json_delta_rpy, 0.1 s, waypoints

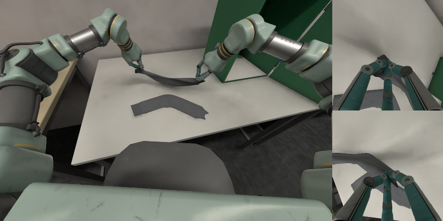R 587 -136 940, 30 36 -88, -56 -68 -47, 0, tips 0 -3 148, 8 4 149, -8 4 149. L 665 178 942, 46 -12 -88, 84 -25 48, 0, tips 0 3 148, 8 -4 149, -8 -4 149. Base. Head 3 52. Camera 102 4 1276, 61 3 -79, 5 -100 0

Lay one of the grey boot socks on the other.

{"right": {"position": {"x": -59.4, "y": -13.0, "z": -10.0}, "rotation": {"roll": 0.0, "pitch": 0.2, "yaw": 5.3}, "grip": 0.02, "thumb": {"thumb_x": 0.0, "thumb_y": 12.6, "thumb_z": -6.7}, "index": {"index_x": -15.9, "index_y": -9.0, "index_z": -9.9}, "middle": {"middle_x": 16.6, "middle_y": -7.7, "middle_z": -9.9}}, "left": {"position": {"x": -89.9, "y": -4.6, "z": 0.0}, "rotation": {"roll": 0.0, "pitch": 0.6, "yaw": 3.7}, "grip": 0.03, "thumb": {"thumb_x": 0.0, "thumb_y": -13.1, "thumb_z": -7.2}, "index": {"index_x": -16.9, "index_y": 8.7, "index_z": -10.4}, "middle": {"middle_x": 16.7, "middle_y": 8.7, "middle_z": -10.3}}, "base": {"forward": 0.1, "left": -0.4, "turn_left": 0.1}, "head": {"pan": -0.3, "tilt": -0.4}}
